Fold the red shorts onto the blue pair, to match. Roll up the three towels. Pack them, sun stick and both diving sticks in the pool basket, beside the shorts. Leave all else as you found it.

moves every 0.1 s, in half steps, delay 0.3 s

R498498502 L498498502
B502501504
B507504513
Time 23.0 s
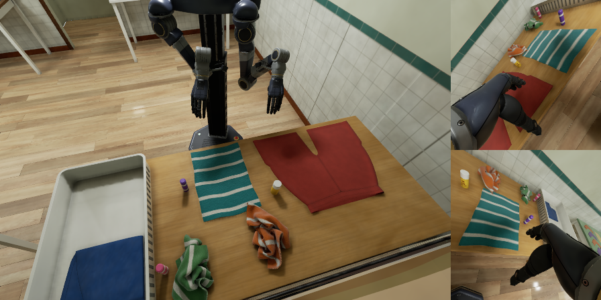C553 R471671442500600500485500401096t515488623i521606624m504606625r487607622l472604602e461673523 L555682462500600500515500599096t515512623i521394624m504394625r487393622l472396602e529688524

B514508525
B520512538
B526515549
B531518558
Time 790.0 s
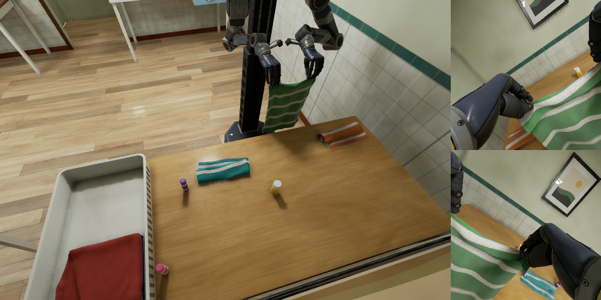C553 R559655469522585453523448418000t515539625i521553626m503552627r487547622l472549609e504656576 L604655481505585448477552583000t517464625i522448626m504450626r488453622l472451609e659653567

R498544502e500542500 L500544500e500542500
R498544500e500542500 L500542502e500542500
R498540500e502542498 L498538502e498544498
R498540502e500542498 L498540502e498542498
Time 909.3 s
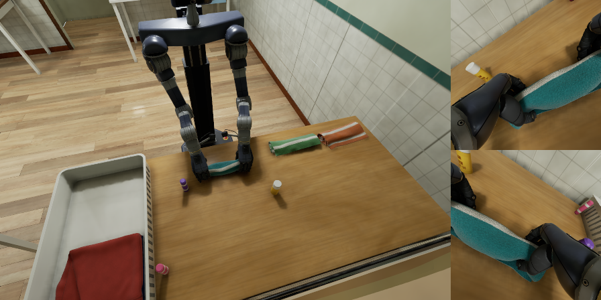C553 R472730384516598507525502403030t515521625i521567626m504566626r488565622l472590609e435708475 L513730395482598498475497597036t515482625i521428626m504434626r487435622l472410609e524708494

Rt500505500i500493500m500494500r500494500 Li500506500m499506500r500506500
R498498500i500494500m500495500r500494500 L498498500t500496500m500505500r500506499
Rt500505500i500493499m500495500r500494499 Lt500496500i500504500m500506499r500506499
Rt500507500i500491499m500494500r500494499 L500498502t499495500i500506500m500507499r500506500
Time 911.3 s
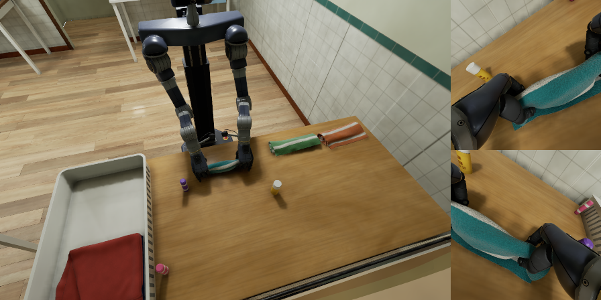C553 R472730384516598507525502403009t515527625i522551626m505551625r487548622l472588610e435708475 L513730395482598498475497597008t518474624i522450625m502451626r487452622l472412610e524708494

R500484502 L498484502
R500474502502498500500 L499474504500498498500t501466487i498519491
R500468502 L499468504
R501466504500498500500i497480491 L497464507502498500500
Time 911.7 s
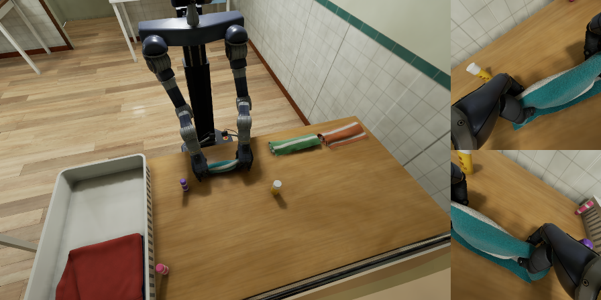C553 R472728384516598507525503403009t515527624i522551626m505551625r487548622l472588610e435708474 L513729395482598498475497597008t518474624i522449626m502451626r487452622l472412610e524708493

R499464506502498502500 L498462509504498501500
R498458509 L497460513
R495454513502500502500 L495456515504500501500
R494452520504500501500 L494452520
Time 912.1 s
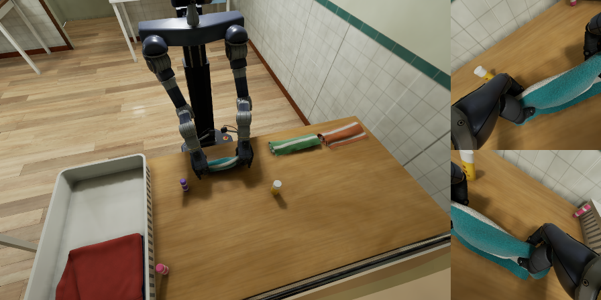C553 R472721385516598509527504404009t515527625i522550626m505550625r487548622l472588610e437706471 L513721396482598499474496596008t518473624i520449626m502451626r487452622l472412610e524706491

R495450524e518486490 L494450522504500501500e511486483
R493450526504500501500 L493450524e510486481
R491450526504500501500 L493450526504500501500e506486480
R491452526504498501500 L491452526504500501500e506486478
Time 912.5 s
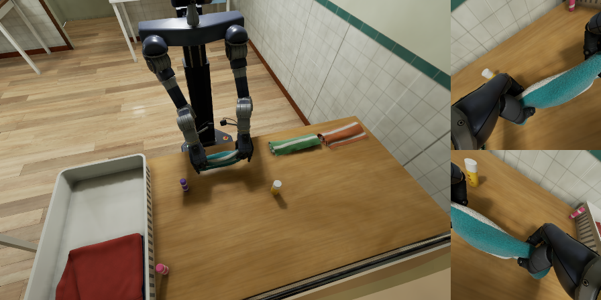C553 R471711389515598510527506404009t515527625i522550626m505550625r487548622l472588610e440704469 L512711400482598501474494596008t518474624i520449626m502451626r487452622l472412610e526704488

R493452524504498501500 L491452524506500501500e506484478
R491454526506500501500 L493454526506500501500
R492454528507500503500 L492454528506500501500
R492456530507500503500 L490456531507500503500
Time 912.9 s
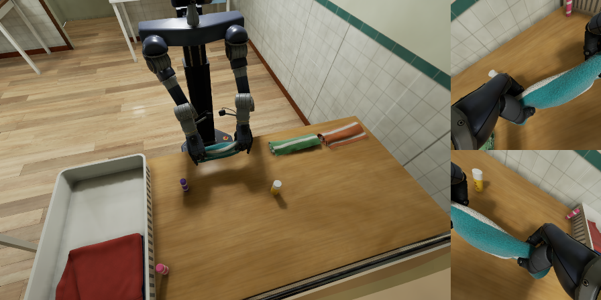C553 R470700394514598513527509404009t515526625i522550626m505550625r487548622l472588610e443701466 L510700406481598504474491596008t518474624i520449626m502451626r487452622l472412610e527701484

R491456533507500503500 L491454533507500503500
R490456531506500501500e526476488 L491458533506500501500
R491458526504500501500m500491496e564460511 L490460529504500501500e535470480
R491466526504500501500e593440533 L491464526505500503500e583454486
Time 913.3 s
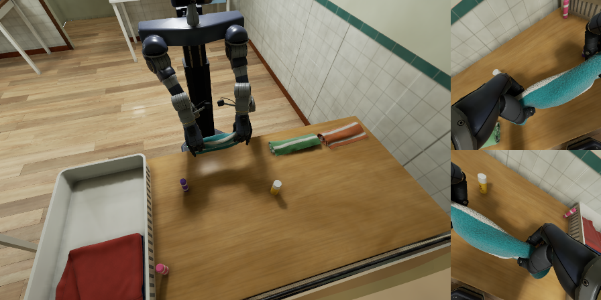C553 R468691401513598518526514405009t515526625i522550626m505550625r487548622l472588610e446697463 L509690412480598508473487595008t518474624i520449626m502451626r487452622l472412610e527698479

R497480523504498501500e570452530 L498478521506500501500e574458494
Re527478511 Le532480497
R497498503502500502500
hold
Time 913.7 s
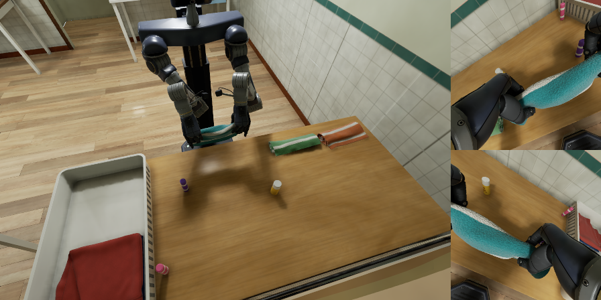C553 R467683406513597520527516405009t515526625i522550626m506550625r487548622l472588610e460688468 L507683418480597511474484595008t518474624i520450626m502452626r487453622l472412610e539690476

L498498500500500502500
Rt504535487
hold
hold
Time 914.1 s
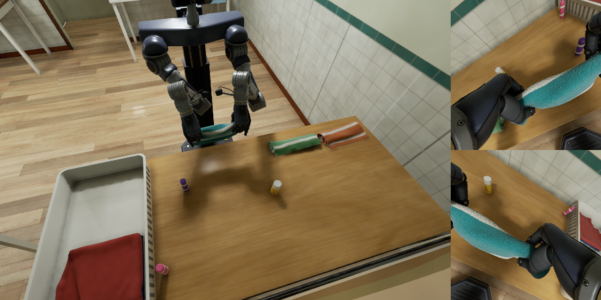C553 R466683406513597521527517405009t515526625i522550626m506550625r487548622l472588610e461687468 L507683417479597512474483595008t518474624i520450626m502452626r487453622l472412610e540689476

B500498500
R498500500 B500493500
Rm499491495 B500485500
B500477500
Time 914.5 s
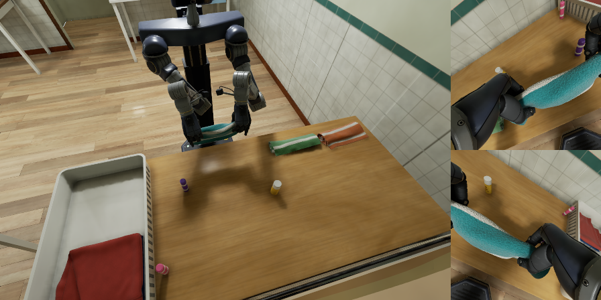C553 R466683406512597521527517405009t515526625i522550626m506550625r487548622l472588610e461687468 L507683418479597512474483595008t518474624i520450626m502452626r487453622l472412610e539690476

B500469500
Rt504536486i497480490 B500463500
B500457500
B500451500
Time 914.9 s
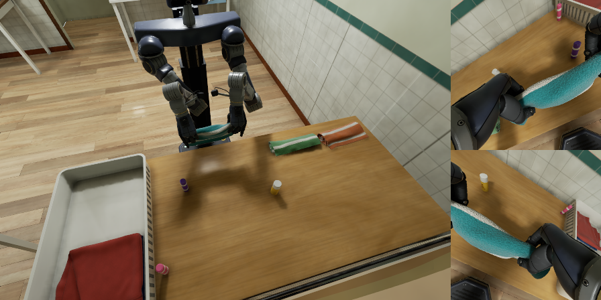C553 R457683404512597521527517405009t514526625i522550626m503549625r487548622l472588610e452687465 L498683415478597512474483595008t518474624i520450626m502452626r487453622l472412610e530689473

B500446500
Ri497480491 B500441500
B500437500
B500435501
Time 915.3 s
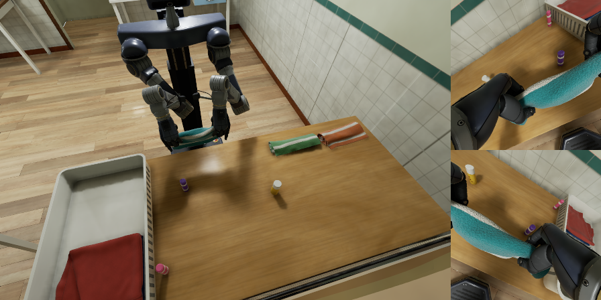C553 R437683398512597521527518405008t514526625i522550625m503549625r487548622l472588610e431687460 L477683409479597512474483595008t518474624i520450626m502452626r487453622l472412610e510689468

B500433500
B500431500
B500430500
B500430500
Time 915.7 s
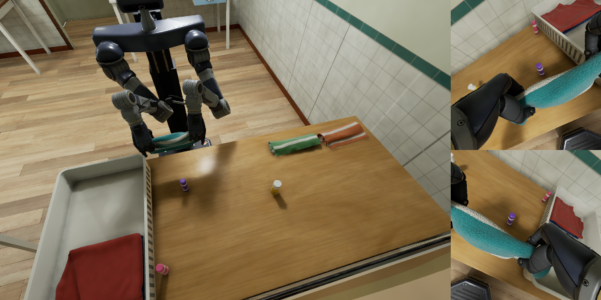C553 R408683390512597521527517405008t514526625i521549625m503549625r487548622l472588610e403687452 L449683402479597512474483595008t518474624i520450626m502452626r487453622l472412610e482690460

B500431500
B500434501
B500437500
B500440500
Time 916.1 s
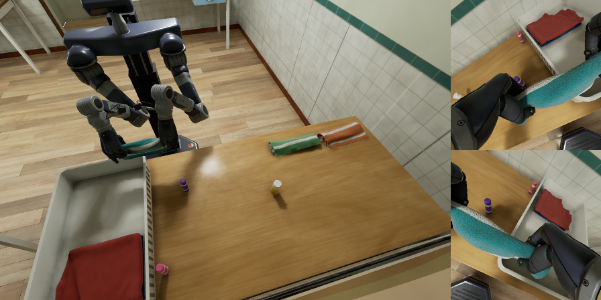C553 R378683382512597521527517405008t514526625i521549625m503549625r487548622l472588610e373687444 L419683393479597512474483595008t518474624i520450626m502452626r487453622l472412610e452690452

B500444500
B500448500
B500454500
B500461500
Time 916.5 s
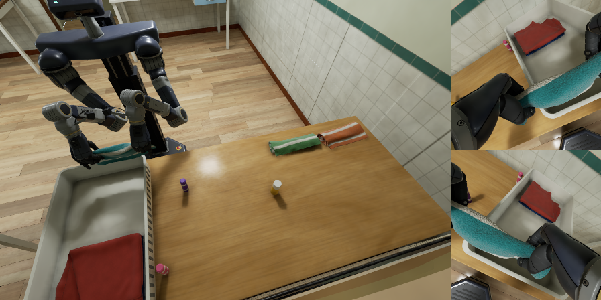C553 R352683375513597521527517405008t514526625i521549625m503549625r487548622l472588610e347687436 L393683386479597512474483595008t518474624i520450626m502452626r487453622l472412610e426690445

B500467500
B500474500
B500481501
B500489500
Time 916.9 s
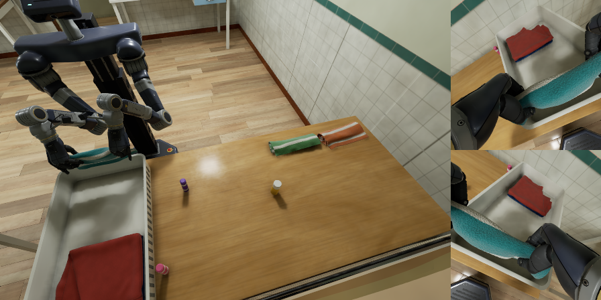C553 R334683370513597521527517405008t514526625i521549625m503549625r487548622l472588610e330687431 L375683381479597512474483595008t518474624i520450626m502452626r487453622l472412610e408690440

hold
hold
hold
hold
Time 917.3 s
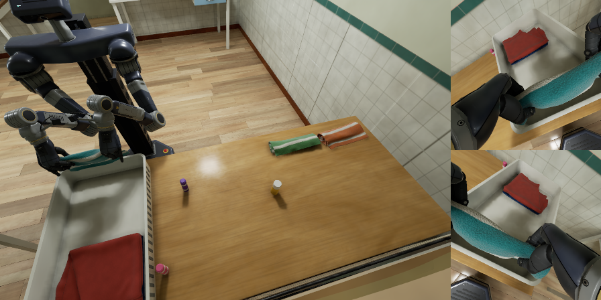C553 R329683368513597521527517405008t514526625i521549625m503549625r487548622l472588610e324687430 L370683380479597512474483595008t518474624i520450626m502452626r487453622l472412610e403690438

hold
R496504501 L496502501
R497524503 L496524501502500500500
R497546503502500502500 L497546503
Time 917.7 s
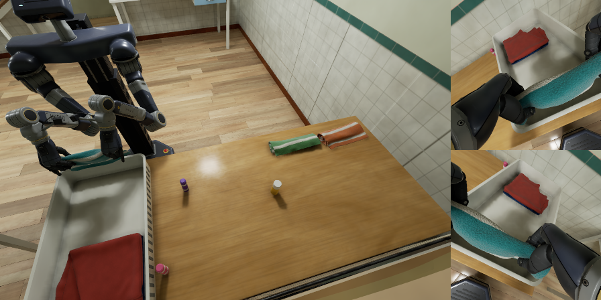C553 R330683368512597521527517405008t514526625i521549625m503549625r487548622l472588610e324687430 L371683380479597512474483595008t518474624i520450626m502452626r487453622l472412610e403690438

R497554503 L497554503502500502500
R497552503502502500500 L497554503504500501500
R497550503502502500500 L497552503
R497548503504500501500 L497548503502500502500
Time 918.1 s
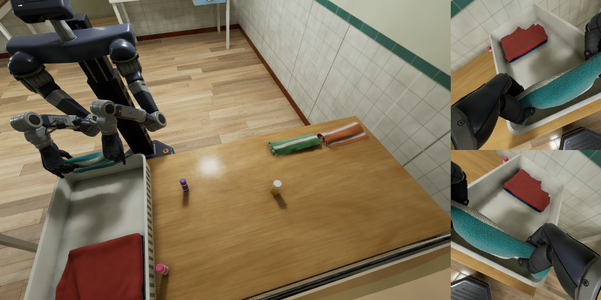C553 R329692369512597523527519405008t514526625i521549625m503549625r487548622l472588610e321692434 L370692380478597513474482595008t518474624i520450626m502452626r487453622l472412610e402695443

R497546503 L497546503502500502500
R497544503 L499544504504500499500
R497544505502500502500 L499542506
R497542507 L497542505502500502500
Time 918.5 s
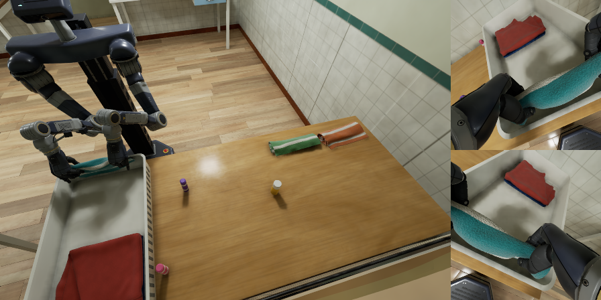C553 R329703369511596525526521406008t514526625i521549625m503549625r487548622l472588610e317698438 L369703380478596515474479594008t518474624i520450626m502452626r487453622l472412610e400700449

R499538506502500500500e492512518 L497540505
R499534504502500500500 L499536504502500502500
R499530504502500502500 L499530504
R498528502 L498526502502500500500
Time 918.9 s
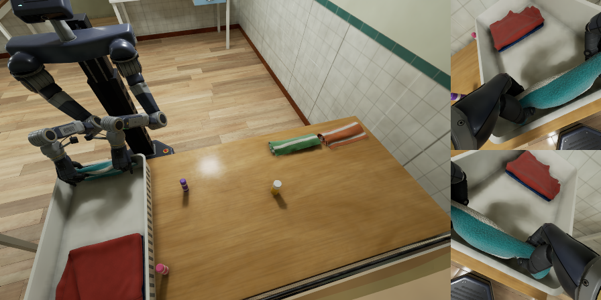C553 R329713370511596526526523406008t514526625i521549625m503549625r487548622l472588610e314702443 L369713381477596517474477594008t518474624i520450626m502452626r487453622l472412610e398704455

R498524500 L498524500
R498520500 L500520500
R500518500 L500518500
R502516498 L500516498e505500505
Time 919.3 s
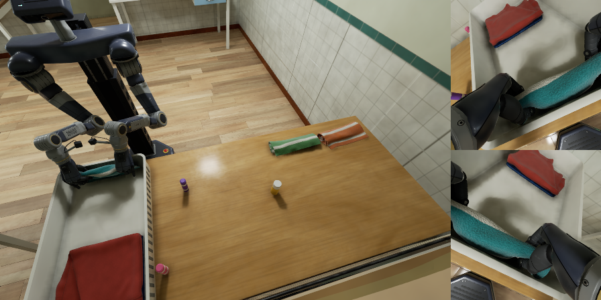C553 R329719370510596527526524406008t514526625i521549625m503549625r487548622l472588610e311704445 L369719381477596518475476594008t518474624i520450625m502452626r487453622l472412610e397707458

R501516494 L501514494
R500514492 L504514491
R502512489 L502512491
R502512489 L502510491
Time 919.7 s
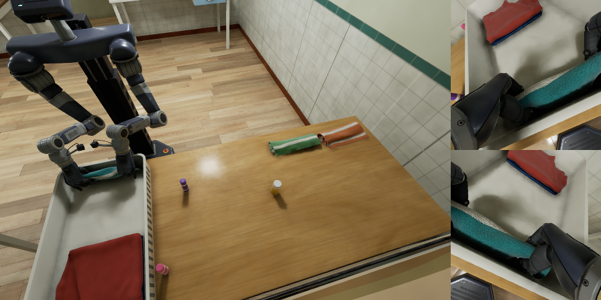C553 R329723369510596527526524406008t514526625i521549625m503549625r487548622l472588610e310705446 L369723380477596518475476594008t518474624i520450625m502452626r487453622l472412610e397707460

R502510491 L502510489
R500508492498500498500 L502508489498498500500
R502508489 L502508491
R502508491 L502508491498500498500
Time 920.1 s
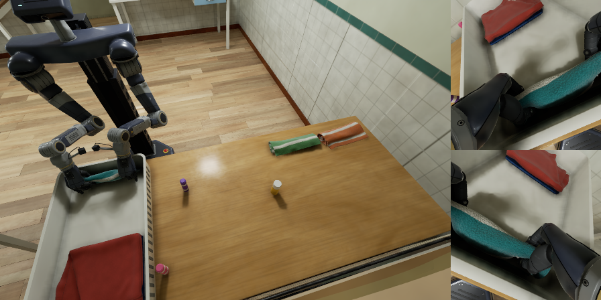C553 R330726367510596527526524406008t514526625i521549625m503549625r487548622l472588610e310705445 L370726378477596518475476594008t518474624i520450625m502452626r487453622l472412610e397707459

R501504496
hold
hold
hold
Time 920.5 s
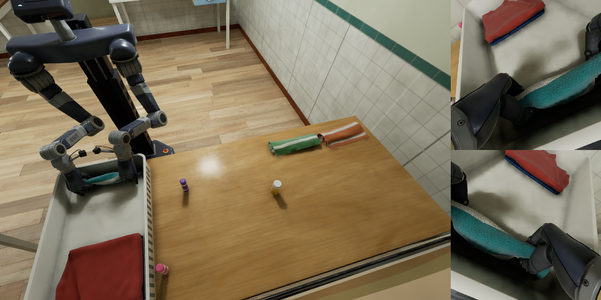C553 R330728364511596526526523406008t514526625i521549625m503549625r487548622l472588610e310705445 L371728375478596517474478594008t518474624i520450626m502452626r487453622l472412610e397707459

hold
R500500502t504531489i498486493m501496497r499503500 L500500502502500502500t500471490i499514494m503506496r500497501
R500500502502502502500t502511497i500510502m500512501r498514502l500502499 L501500504504500501500t499490498i501494501m501490501r498483503l500498499
R500500502507502503500t501487500i500532502m500529502r499530501l500503499 L501500504507500503500t498513500i502475502m499466502r497464502l500497499
R501498504509500502500t501477500i500534500m501531501r498537500l501503499 L499500504509500502500t498522500i503463500m501465501r498466500
R499498504509500502500t500473500i498528497m501523499r500527498l501503499 L499498504509500502500t498526499i502468497m502474497r501478498l501497499
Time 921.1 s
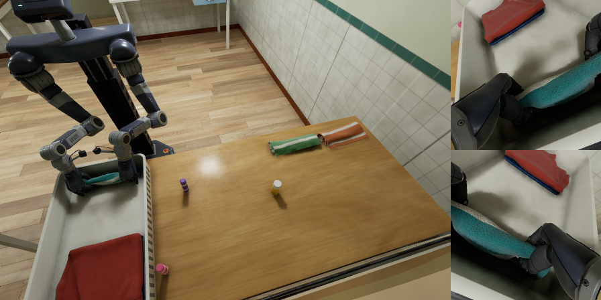C553 R330728364511596527525523406011t514527624i523553626m504554625r487552623l472588609e310705445 L371728376477596518474476594011t517473624i518447626m503448626r487447623l472412610e397707459

R497500507509500502500t500486499i498513497 L497502507511500502500t499514499i501483497r502489498
R497504507509500502500t500497500i499504499m500512498r502508498 L497504507511500502500t499504500i500497499m501487497r502492498
R497504507509498502500m500510499r502509499 L495504507509500504500m500489498r502490498
R496504509509498502500m500509499r502508499 L496504509507500505500t500498500r502490498
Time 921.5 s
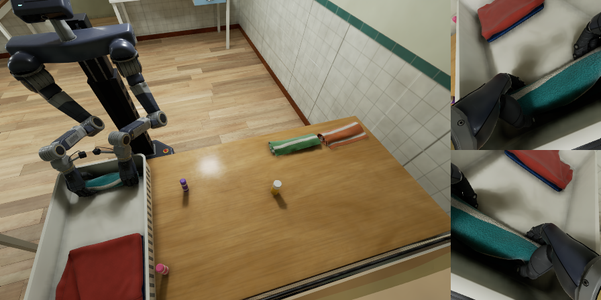C553 R330727366509594533525530408068t515503624i521589625m504584625r486585622l472591609e312703442 L371727377476594524474470592069t515497624i521410625m505415625r487417623l472409609e398705456

R496504511508500500500m500508500 L496504509507502503500m500493500r501491499
R498506509506500501500r501505500 L496504509507502503500m500496501
R498506509506500501500m499503501r501503500 L495504507507500503500m499498502
R497504507506500501500m499502502r501501501 L495504505m499500502r500497500
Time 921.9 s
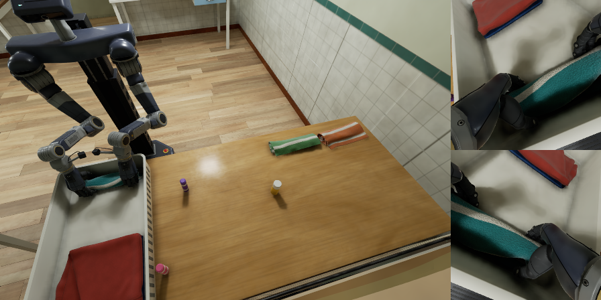C553 R330727367508593537524534409071t515505625i521589625m505592624r488592620l472591609e313702441 L371727379474592528475465590072t515495624i521411625m505407623r489408620l473409609e398705455

R499500504m499500502 L497502505m499502502r499499500
R498496502m499499502r500499501 L497496503m499502502r499501501
R498492500m499498502r499497500 L498490500m500503502r499504501
R500484498500500500500m499497501r499496500 L500484498500500500500m500503502r500505501
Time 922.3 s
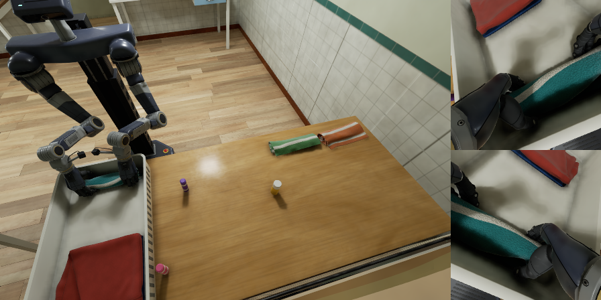C553 R330726368507592538524536410072t515505625i521589625m504594624r489594621l472591609e313702441 L370726379474592530475464590072t515495624i521411625m504406624r488405620l473409609e398704454

R499476496498500498500m500497500r499497500 L500476498498500498500m500503500
R499472496496500499500m501497499 L500470498496500499500
R501468496496500499500 L501468496496500499500
R501458496493500497500 L501460494491500498500m500501500
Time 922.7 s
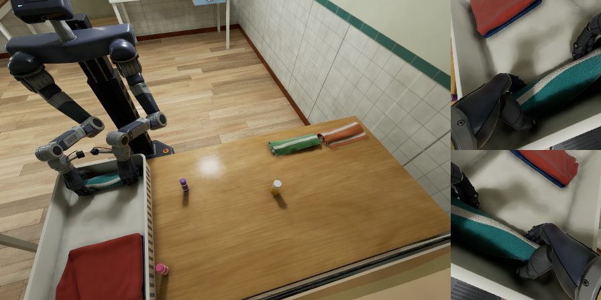C553 R330723367507592539524536410070t515505625i521589625m503591626r488590621l472591609e314701439 L370723378474592530475464590070t515495624i521411625m504409626r488410621l473409609e398703453

R501450496489500496500e515486495 L501450494487500497500
R501440494483500496500e516486497 L501440494485500495500
R502432491478500494500e513486493 L502432491480500494500
R503426485478500493500e515482486 L503426485478500494500
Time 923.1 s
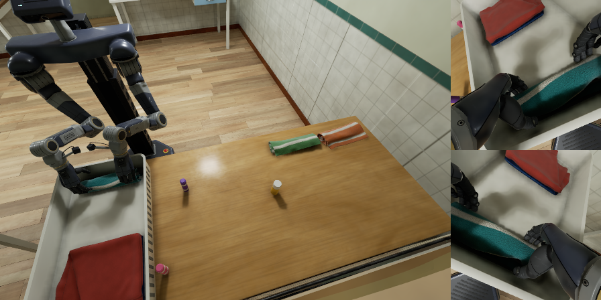C553 R330714365509594533525530408069t515505625i521589625m504589625r488590621l472591609e316698437 L371714376475594524475470592069t515495624i521411625m504411625r488410622l473409609e399701450

R504430483480500494500 L504428483480500494500
R502456489489500496500 L502456489487500497500
R500486498 L499486496
hold
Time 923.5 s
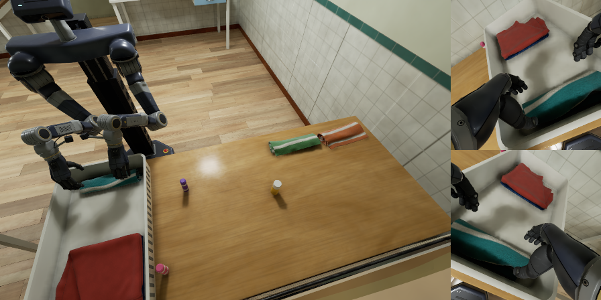C553 R331699361513598517526514404069t515505625i521589625m504589625r488590621l472591609e320695435 L372699373480598509474486595069t515495624i521411625m504411626r488410622l473409609e401697446

R498500502
hold
B500502500
B500505500
B500509500
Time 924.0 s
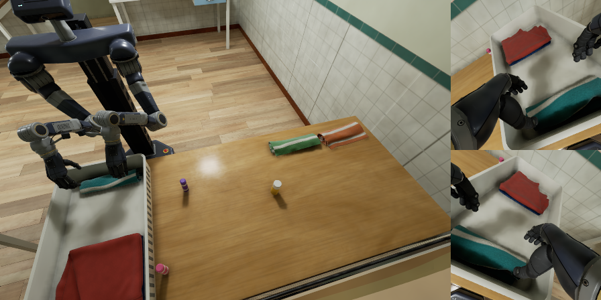C553 R331697361514598516526512404069t515505625i521589625m504589625r488590621l472591609e320694435 L372697372480598507473488596069t515495624i521411625m504411626r488410622l473409609e402696445

B500513500
B500517500
B500520500
B500524500
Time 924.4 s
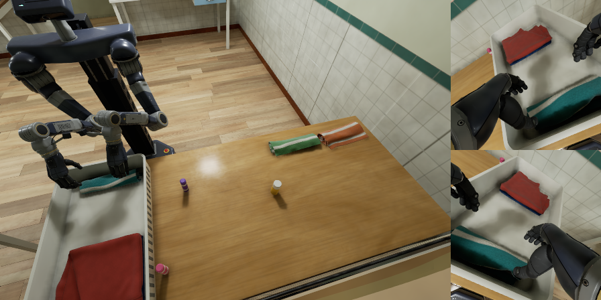C553 R334697361514598516526512404069t515505625i521589625m504589625r488590621l472591609e324694436 L374697372480598507473488596069t515495624i521411625m504411626r488410622l473409609e405696446

R500498502498500500500 B500527500
B500531500
B500534500
B500537500
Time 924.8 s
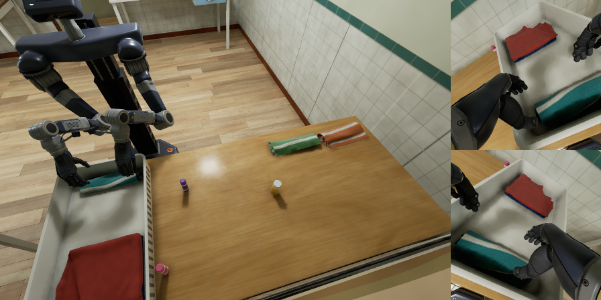C553 R343697364514598516526512404069t515505625i521589625m504589625r488590621l472591609e334694439 L384697375480598507473488596069t515495624i521411625m504411626r488410622l473409609e415696449

B500540500
B500543500
B500546500
B500549500
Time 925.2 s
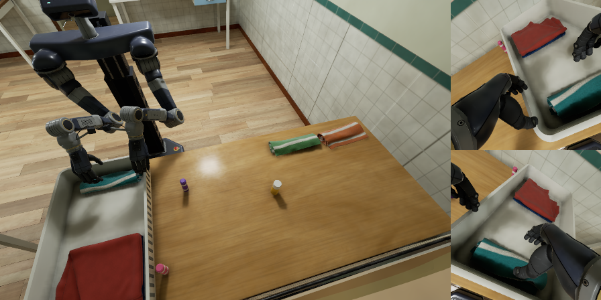C553 R358697368514598516526512404069t515505625i521589625m504589625r488590621l472591609e349694443 L399697379480598507473488596069t515495624i521411625m504411626r488410622l473409609e431696453

B500552500
B500555500
B500557500
B500559500
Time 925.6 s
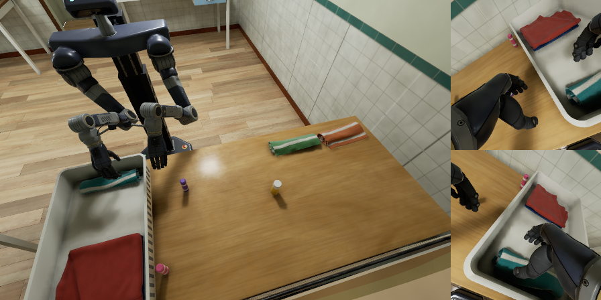C553 R379697374514598516526512404069t515505625i521589625m504589625r488590621l472591609e370694449 L419697385480598507473488596069t515495624i521411625m504411626r488410622l473409609e452696459

B500561500
B500563500
B500564500
B500566500
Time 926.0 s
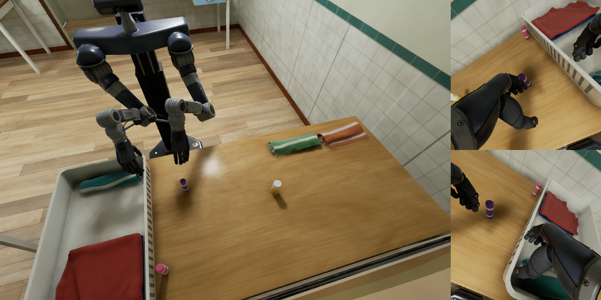C553 R404697381514598516526512404069t515505625i521589625m504589625r488590621l472591609e396694456 L444697392480598507473488596069t515495624i521411625m504411626r488410622l473409609e477696466

B500568500
B500569499
B501569499
B500570500
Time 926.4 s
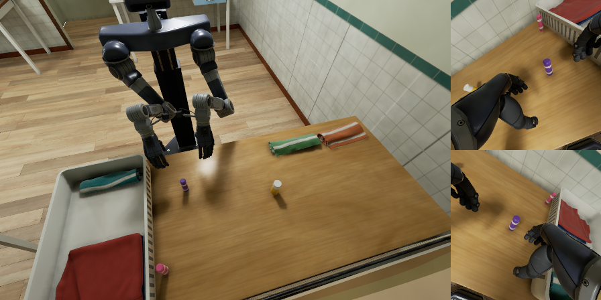C553 R432697389514598516526512404069t515505625i521589625m504589625r488590621l472591609e424694464 L472697400480598507473488596069t515495624i521411625m504411626r488410622l473409609e506696474

B500571500
B500572500
B500572500
B500572500
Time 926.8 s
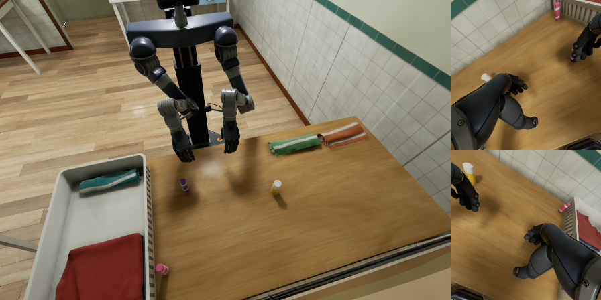C553 R462697397514598516526512404069t515505625i521589625m504589625r488590621l472591609e454694472 L502697408480598507474488596069t515495624i521411625m504411626r488410622l473409609e536696482

B500572500
B500572500
B500571500
B500570500
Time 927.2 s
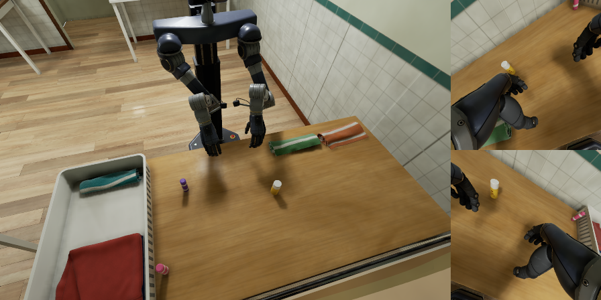C553 R493697406514598516526512404069t515505625i521589625m504589625r488590621l472591609e486694481 L534697416480598507474488596069t515495624i521411625m504411626r488410622l473409609e567696491

L498498502 B500570500
B500569500
B500567500
B500565500
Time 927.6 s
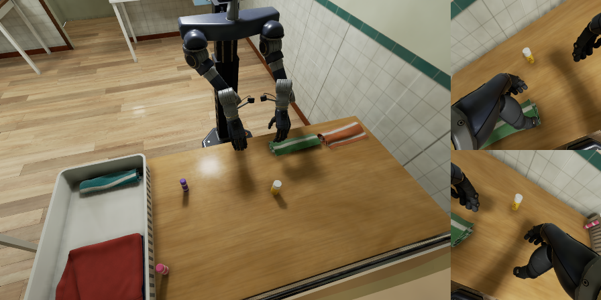C553 R524697414514598516526512404069t515505625i521589625m504589625r488590621l472591609e516694489 L564697425480598507474488596069t515495624i521411625m504411626r488410622l473409609e598696499

B500564500
B500562500
B500560500
B500558500
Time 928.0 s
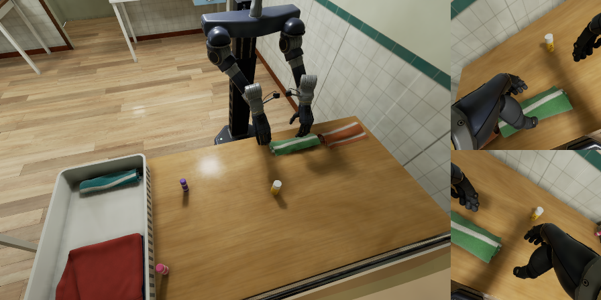C553 R553697422514598516526512404069t515505625i521589625m504589625r488590621l472591609e545694497 L593697433480598507474488596069t515495624i521411625m504411626r488410622l473409609e626696507

B500556500
B500553500
B500551500
B501548500
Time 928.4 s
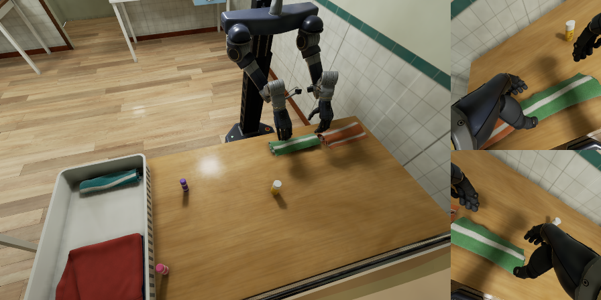C553 R578697429514598516526512404069t515505625i521589625m504589625r488590621l472591609e570694504 L619697440480598507474488596069t515495624i521411625m504411626r488410622l473409609e651696514

B501545499
B500542500
B500539500
B500536500
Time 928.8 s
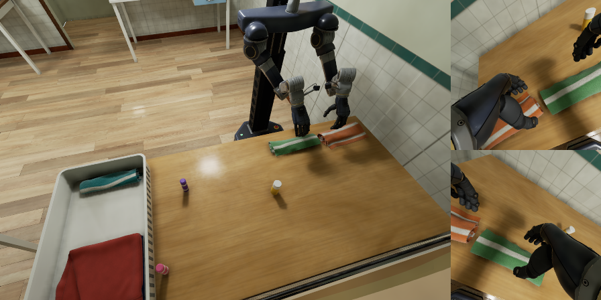C553 R600697435514598516525512404069t515505625i521589625m504589625r488590621l472591609e591694510 L641697446480598507474488596069t515495624i521411625m504411626r488410622l473409609e672696519

B500533500
B500530500
B500526500
B500522500
